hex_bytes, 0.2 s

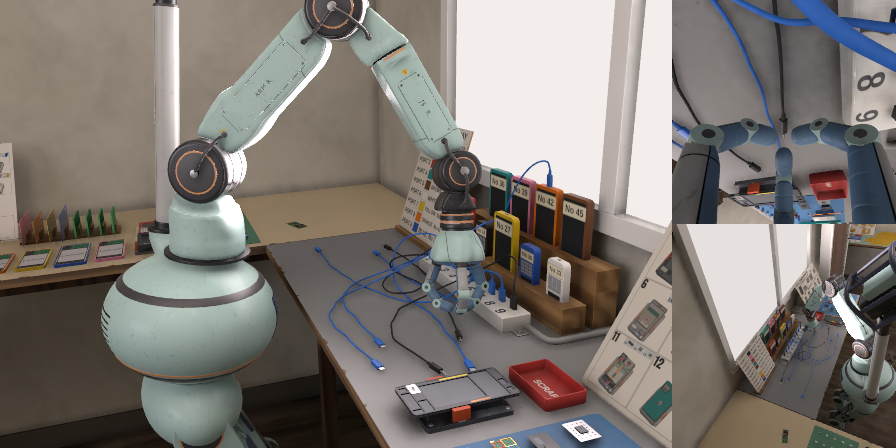R 198 475 1005, -2 97 -23, 86 -11 -51, 17, tips 0 -16 132, 15 8 133, -14 8 132. Base. Camera 515, -1 29 96, 100 4 0

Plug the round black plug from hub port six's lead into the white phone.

8317F48667F58067C9E08800800800800800800800800800800800800
